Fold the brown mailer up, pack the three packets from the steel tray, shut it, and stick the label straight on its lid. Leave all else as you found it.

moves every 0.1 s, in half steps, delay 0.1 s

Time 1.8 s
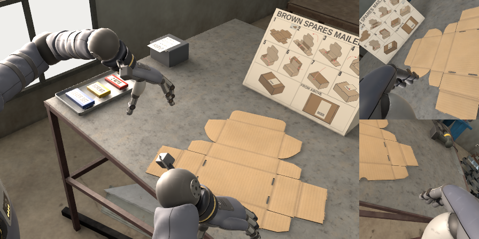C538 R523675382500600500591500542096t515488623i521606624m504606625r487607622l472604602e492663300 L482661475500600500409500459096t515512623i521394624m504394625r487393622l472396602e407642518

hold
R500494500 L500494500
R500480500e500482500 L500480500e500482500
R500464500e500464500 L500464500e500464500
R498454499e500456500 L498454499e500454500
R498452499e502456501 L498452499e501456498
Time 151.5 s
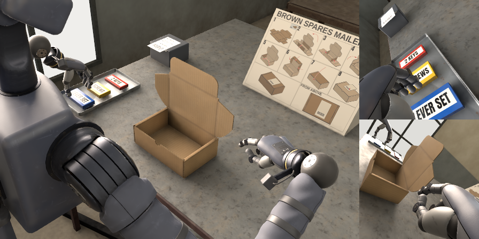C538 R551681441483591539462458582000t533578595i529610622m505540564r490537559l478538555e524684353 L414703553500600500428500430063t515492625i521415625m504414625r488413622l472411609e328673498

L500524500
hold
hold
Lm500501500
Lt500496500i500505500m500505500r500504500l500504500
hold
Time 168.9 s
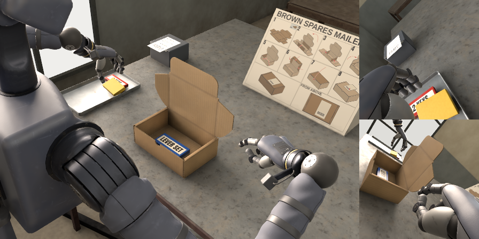C538 R551681441483591539462457582000t533578595i529610622m505540564r490537559l478538555e524684353 L441697567510599513424516437061t515490625i521415626m504415626r487414621l473412609e340638528

L503542503i500499500
L505538504i500498500m500499500
L505534504
L503520503
hold
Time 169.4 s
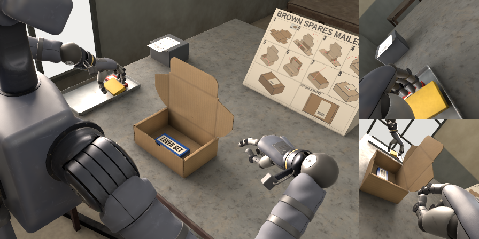C538 R551681441483591539462458582000t533578595i529610622m505540564r490537559l478538555e524684353 L442706568513598515423519439063t515492625i521414626m504414625r487414621l473412609e341642528

L499502502500500500500
hold
Lt500497500i500503500m500504500r500504500l500504500
Lt500496500i500504500m500505500r500505500l500505500
Lm500505500r500505500l500505500
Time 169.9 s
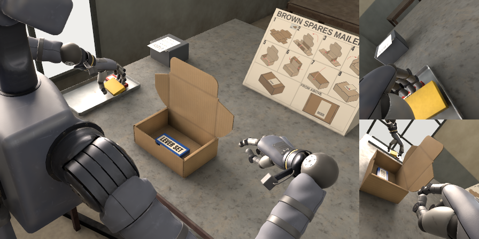C538 R551681441483591539462457582000t533578595i529610622m505540564r490537559l478538555e524684353 L442706567512598514423519439059t515491625i521416626m504417625r487417621l473416609e341642528

Lt500496500i500505500m500505500r500505500l499504500
Lt500496500m500505500r500505500l500505500
Li500505500m500505500r500505500
Lt499496500i500505500m500505500r500505500l500505500
Lt499501500i500506500m500505500r500505500l500505500
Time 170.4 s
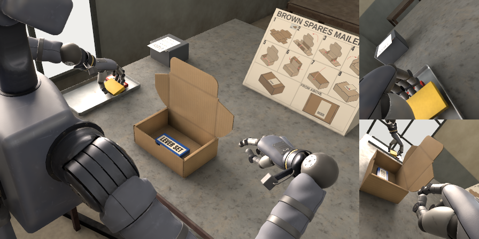C538 R551681441483591539462457582000t533578595i529610622m505540564r490537559l478538555e524684353 L442706568512598515423519439049t515487625i521423626m504424625r487424621l473422609e341642528

Lt499500500i500501500m500501500r500505500l500505500
Lt500490499i500504499m500502499r500504500
Lt501478496i500508498m500504498l500502500
Lt502471494i500512497m500506498r500503499
Lt502473494r500504499
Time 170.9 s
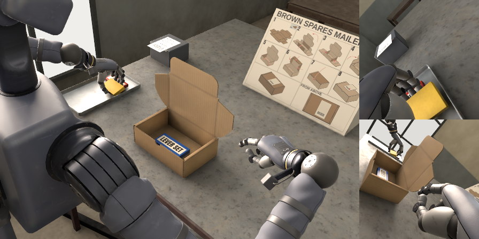C538 R551681441483591539462458582000t533578595i529610622m505540564r490537559l478538555e524684353 L442706568512598515423519439045t516485624i521424625m504425625r487427622l473427609e341642528

Lt501473494i500515497m500509498l500502500
hold
Li500516497
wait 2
L502480504489500509500
L503460505480500517500
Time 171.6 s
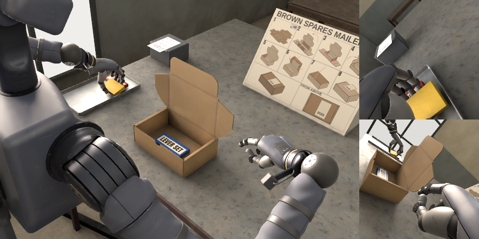C538 R551681441483591539462458582000t533578595i529610622m505540564r490537559l478538555e524684353 L442705568510599512423515438045t516485624i521425625m504426625r487428621l473429609e342642529

L508444499480502517500
L508438491485500514500
L514438475492498506500
L524450457
L534466439499498502500
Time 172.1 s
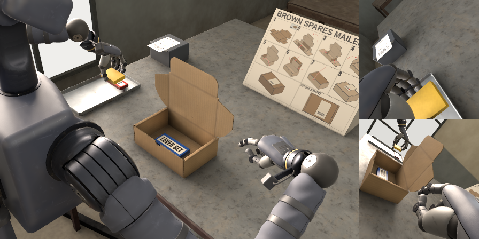C538 R551681441483591539462458582000t533578595i529610622m505540564r490537559l478538555e524684353 L445690563500600500422501437045t516485624i521425625m504426625r487428621l473429609e346641532

L543480423499496502500e532510517
L550490411500494500500t499473494i499515497m501508498r501504499
L551494407500494500500
L550494406500496500500
L550494408500496500500
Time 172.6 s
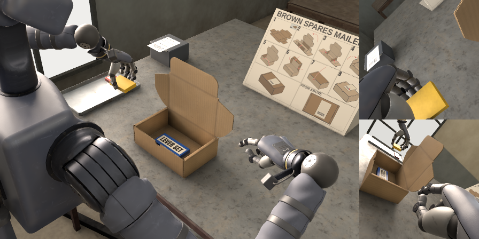C538 R551681441483591539462458582000t533578595i529610622m505540564r490537559l478538555e524684353 L458687539500600500425500434045t516485624i520425625m504426625r488427621l473429609e360647537

L551494407500494500500
L551494407
L553496408499496502500
L556496411499496502500e621526501
L563500415500498500500e623520493
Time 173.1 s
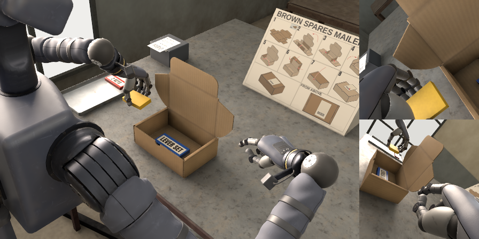C538 R551681441483591539462458582000t533578595i529610622m505540564r490537559l478538555e524684353 L472685514500600500428500430045t516485624i520425625m504426625r488427621l473429609e389657540

L568502421
L571508427
L570512434
L563522443500500500500
L551532454
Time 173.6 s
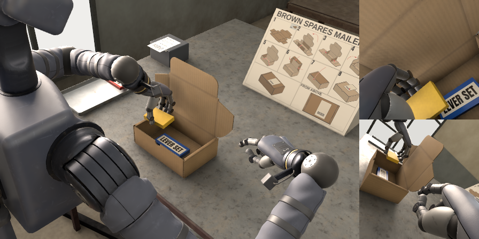C538 R551681441483591539462458582000t533578595i529610622m505540564r490537559l478538555e524684353 L491688495500600500429500430045t516485624i520425625m504426625r488427621l473429609e418662532

L535542469e532516478
L523548483e513516485
L511548491e499520492
L503544497
L499536502
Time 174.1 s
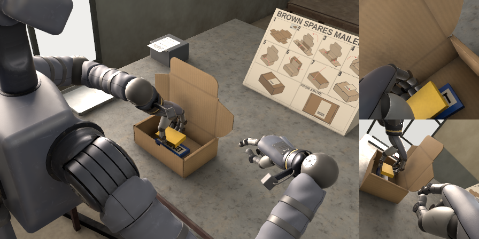C538 R551681441483591539462457582000t533578595i529610622m505540564r490537559l478538555e524684353 L496701490500600500429500430045t516485624i520425625m504426625r488427621l473429609e422668528

L499528502
L500516500
L500506500
hold
hold
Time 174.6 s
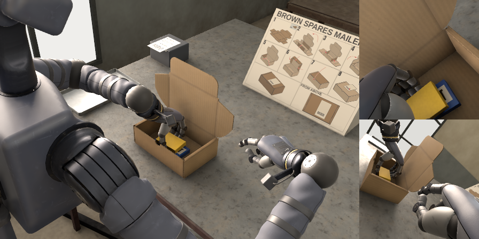C538 R551681441483591539462457582000t533578595i529610622m505540564r490537559l478538555e524684353 L496704490500600500429500430045t515485624i520425625m504426625r488427621l473429609e420669528

Lt500480496i500511498m500506498r500503499
Lt500493500i500504500m500502500r500501500
Lt500501500i500499500m500499500r500499500l500499500
Lt500502500i500498500m500498500r500498500l500497500
Lt500503500i500497500m500497500r500497500l500496500
Lt500504500i500496500m500496500r500496500l500495500
Lt500507500i500492500m500491500r500489500l500486500
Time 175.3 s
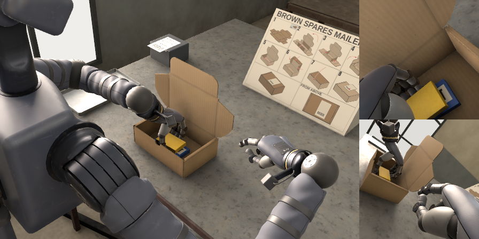C538 R551681441483591539462457582000t533578595i529610622m505540564r490537559l478538555e524684353 L496705490500600500429500430051t515488624i521422625m504423625r487424621l473426609e420670528

Lt500504500l500487500
hold
Ll500497500
Lr500499500
hold
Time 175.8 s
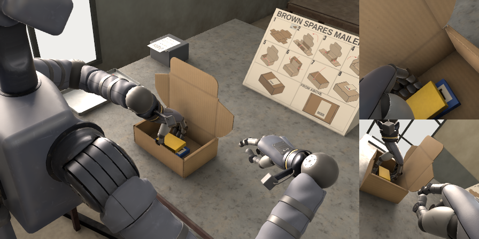C538 R551681441483591539462457582000t533578595i529610622m505540564r490537559l478538555e524684353 L496705490500600500429500430063t515493624i521415625m504415625r487414621l472411609e420670528

L500494500t500499500
L499470502l500499499
L496444502
L487434509l500498499
L476438519e490466521
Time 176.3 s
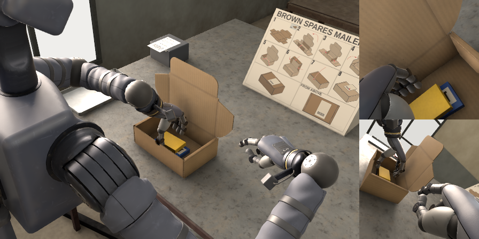C538 R551681441483591539462457582000t533578595i529610622m505540564r490537559l478538555e524684353 L496697491500600500429500430063t515492624i521414625m504415625r487414621l473413610e421666529

L459448536l499497499
L443462551
L434478562
L427488569
L429494576e384476527
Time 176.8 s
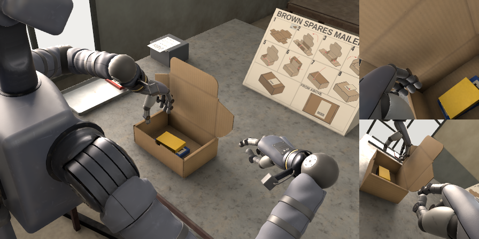C538 R551681441483590539462457582000t533578595i529610622m505540564r490537559l478538555e524684353 L482686503500600500429500430063t515492624i521414625m504415625r487414621l473414610e402660538

L437496583e381470519
L445500588e384472508
L451502593e392472499
L454502595e403470493
L456500597
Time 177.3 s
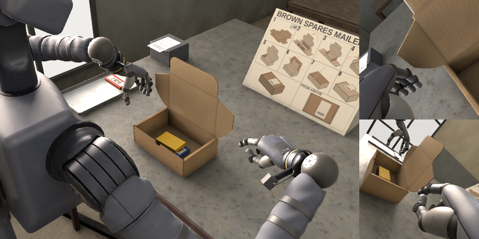C538 R551681441483590539462457582000t533578595i529610622m505540564r490537559l478538555e524684353 L466686527500600500429500430063t515492624i521414625m504415625r487414621l473414610e372652540

L457500598
L457500598
L456502597
L456502597
L457500598
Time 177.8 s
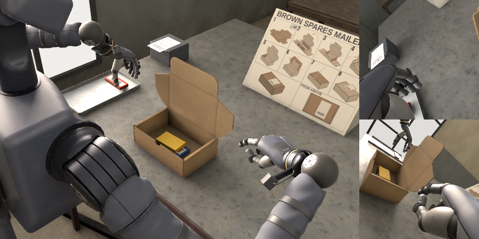C538 R551681441483590539462457582000t533578595i529610622m505540564r490537559l478538555e524684353 L454686554500600500429500430063t515492624i521414625m504415625r487414621l473414610e355645536

L456502597
L456502597500502500500
L460500589
L476500556
L491500519
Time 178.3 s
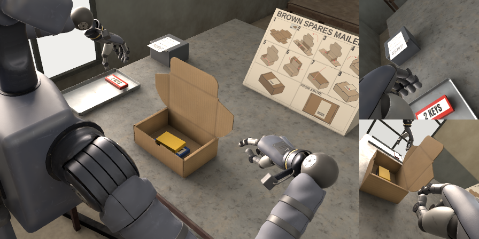C538 R551681441483591539462457582000t533578595i529610622m505540564r490537559l478538555e524684353 L443686579500600499428499431063t515492624i521414625m504415625r487414621l473414610e350642534

hold
hold
L502538501t500496500i500504500m500504500r500504500l500500499
L500572503i500502500m500501500r500505500l500503499
L502580501t500488500i500506500m500503500
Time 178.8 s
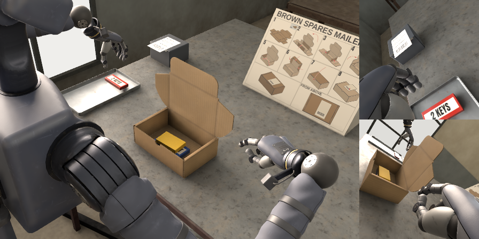C538 R551681441483591539462457582000t533578595i529610622m505540564r490537559l478538555e524684353 L443692580500600500428499431059t515490624i521416625m504416625r487416621l473415610e350644534

L502566501t500498500i500501500m500501500e504510501
L500554500t500490499i500507500m500505500
L500542500t500503500i501500500m500502500
L501526498
Lm500499500
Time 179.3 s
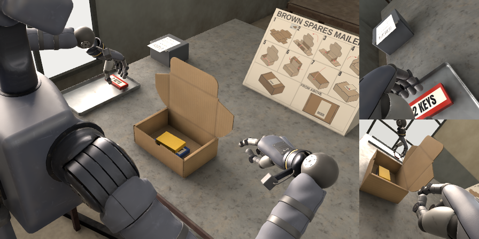C538 R551681441483591539462458582000t533578595i529610622m505540564r490537559l478538555e524684353 L443707580500600500428499431048t515483624i521421625m504420625r487419621l473417609e352647534

L499500502i500499500
hold
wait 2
Lt500495500i500505500m500505500r500505500l500505500
hold
Lt500495500i500505500m500505500r500505500l500505500
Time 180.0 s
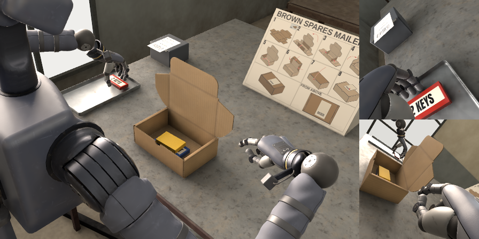C538 R551681441483591539462458582000t533578595i529610622m505540564r490537559l478538555e524684353 L443708580500600500428500431046t515483625i521423625m504423625r487422621l473421609e352647534

Lt500496500i500505500m500505500r500505500l500505500
Lt500496500i500505500m500505500r500505500l500505500
Lt500496500i500505500m500505500r500505500l500505500
Lt500500499i500502500m500502500r500505500l500505500
Lt500492498i500503499m500501499r500505500l500504500
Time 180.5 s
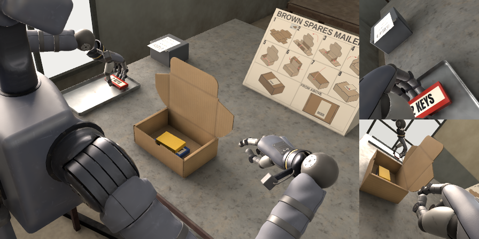C538 R551681441483591539462458582000t533578595i529610622m505540564r490537559l478538555e524684353 L443708580500600500428500431038t515481625i521428626m504428626r487429622l473428609e352647534

Lt501483496i500507498m500503498r500501500
Lt501476495i499510498m500504499r500502499
Lt501478495m500505499r500503499
Li499512498m500506499l500501500
Lt500480495i500513497
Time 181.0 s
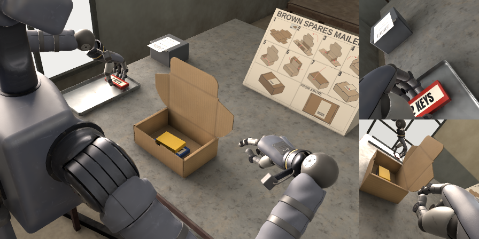C538 R551681441483591539462457582000t533578595i529610622m505540564r490537559l478538555e524684353 L443708580500600500428500431035t516478624i520428625m504428625r487429622l473430609e352647534

Ll500501500
hold
hold
L500474500
L501446498
L502430494
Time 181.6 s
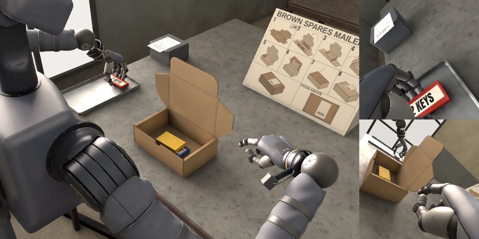C538 R551681441483591539462458582000t533578595i529610622m505540564r490537559l478538555e524684353 L443704580500600500428500430035t516478624i521428625m504429625r487429622l472431609e351646534

L506430484
L513438466
L524452444
L535470422
L541486406t499480495r501503499
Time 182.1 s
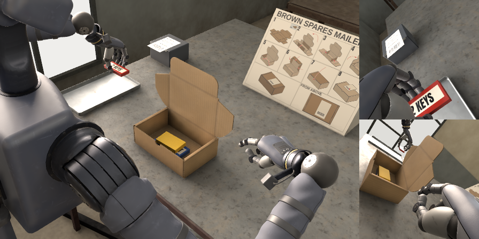C538 R551681441483591539462458582000t533578595i529610622m505540564r490537559l478538555e524684353 L447688571500600500428500431035t516478624i521428625m504429625r487429622l472431609e352643534

L545494399500500500500
L544496398
L545496396e549520516
L546496397500498500500e561524518
L545494399e575526517
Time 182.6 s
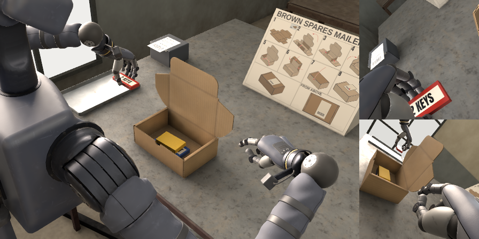C538 R551681441483591539462458582000t533578595i529610622m505540564r490537559l478538555e524684353 L459686543500600500428500430035t515478624i521428625m504429625r488429621l472431609e363649538

R500502506 L544494398e585530515
R508510536 L546494397e599530511
R515518568 L549496400e610530505
R517520584 L557500407e619528497
R513520580 L563502412e627524485
